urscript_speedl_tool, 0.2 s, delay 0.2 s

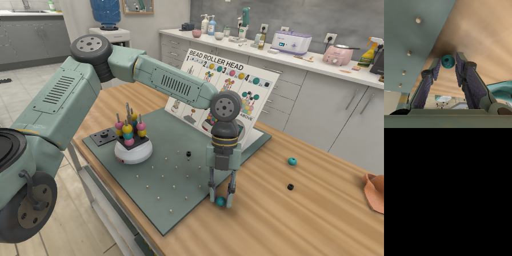R 105 439 318, 4 94 -33, 96 -12 -23, 31. Base. Camera 470, 3 57 82, 100 -6 0

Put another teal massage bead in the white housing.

speedl(in_tool([-0.001, -0.004, 0.008, 0.00, 0.00, 0.00]), a=5)
rq_move(178)
set_base([0.000, 0.000, 0.00])
